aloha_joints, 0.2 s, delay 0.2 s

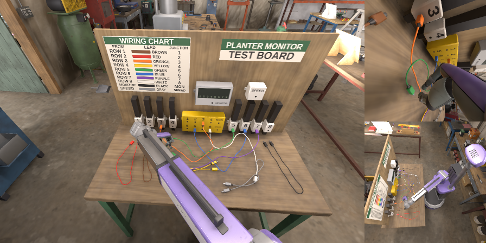R joints -23 81 193 -46 -100 61, 651 111 925, -45 -37 -81, 64 -77 -1, 0, tips 15 36 122, 16 59 122, 6 37 87, -9 31 78, -18 32 71. Torso joints 705. Base. Camera 38 156 1692, 73 -14 -67, -19 -98 0
[-0.405, 1.410, 0.193, -0.797, -1.738, 1.058, 0.00, 0.015, 0.036, 0.122, 0.016, 0.059, 0.122, 0.006, 0.037, 0.087, -0.009, 0.031, 0.078, -0.018, 0.032, 0.071, 0.705, 0.000, 0.000, 0.000]

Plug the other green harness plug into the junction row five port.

[-0.414, 1.345, 0.218, -0.895, -1.803, 0.920, 0.00, 0.015, 0.036, 0.122, 0.016, 0.060, 0.122, 0.006, 0.037, 0.087, -0.009, 0.031, 0.078, -0.018, 0.032, 0.071, 0.705, 0.000, 0.000, 0.000]
